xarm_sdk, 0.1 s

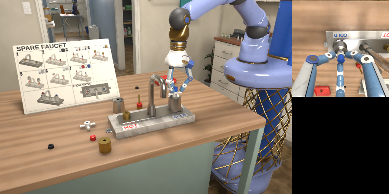R 642 190 970, 1 1 -100, 86 -51 1, 29, tips 0 -22 147, 20 11 147, -20 11 147. Base. Camera 1046 881 1290, -34 -84 -41, -93 38 -1
arm.set_servo_cartesian([641.8, 190.0, 969.9, 179.7, -0.7, 59.5])
arm.set_gripper_position(174)
arm.move_thumb(0.0, -22.4, 146.9)
arm.move_index(19.7, 11.1, 146.8)
arm.move_middle(-19.6, 11.0, 146.9)
base.move(0.0, 0.0, 0.0)

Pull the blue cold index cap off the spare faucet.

arm.set_servo_cartesian([641.9, 189.9, 969.9, 179.7, -0.7, 59.4])
arm.set_gripper_position(136)
arm.move_thumb(0.0, -16.4, 146.9)
arm.move_index(14.7, 8.1, 146.8)
arm.move_middle(-14.7, 8.0, 146.9)
base.move(0.0, -0.1, 0.0)
